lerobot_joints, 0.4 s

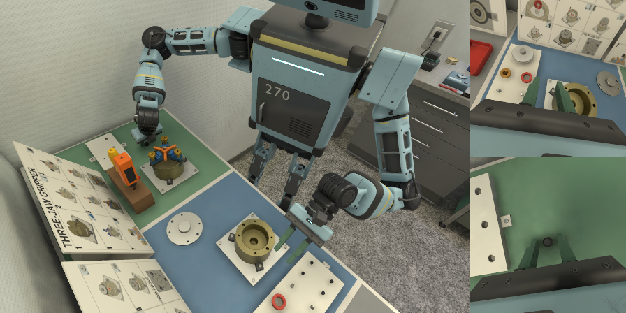R joints 84 71 -106 104 61 -82 -33, 352 -502 19, -10 -41 -91, -97 26 -1, 36. L joints 34 35 -29 119 -154 73 27, 522 206 151, 74 -21 -64, -27 -96 0, 32. Torso joints 510. Base. Camera 814 197 771, -60 -33 -73, -53 84 5
{"right_j1.pos": 83.9, "right_j2.pos": 70.7, "right_j3.pos": -105.8, "right_j4.pos": 104.0, "right_j5.pos": 60.7, "right_j6.pos": -82.4, "right_j7.pos": -32.6, "right_grip.pos": 33, "left_j1.pos": 34.5, "left_j2.pos": 35.3, "left_j3.pos": -28.8, "left_j4.pos": 119.3, "left_j5.pos": -154.4, "left_j6.pos": 72.9, "left_j7.pos": 27.0, "left_grip.pos": 29, "t1.pos": 509.7, "forward.pos": 0.0, "left.pos": 0.0, "turn_left.pos": 0.0}

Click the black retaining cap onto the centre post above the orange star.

{"right_j1.pos": 83.9, "right_j2.pos": 70.6, "right_j3.pos": -105.7, "right_j4.pos": 103.9, "right_j5.pos": 60.7, "right_j6.pos": -82.4, "right_j7.pos": -32.6, "right_grip.pos": 0, "left_j1.pos": 34.5, "left_j2.pos": 35.3, "left_j3.pos": -28.9, "left_j4.pos": 119.3, "left_j5.pos": -154.5, "left_j6.pos": 72.9, "left_j7.pos": 27.0, "left_grip.pos": 29, "t1.pos": 509.8, "forward.pos": 0.0, "left.pos": 0.0, "turn_left.pos": 0.0}
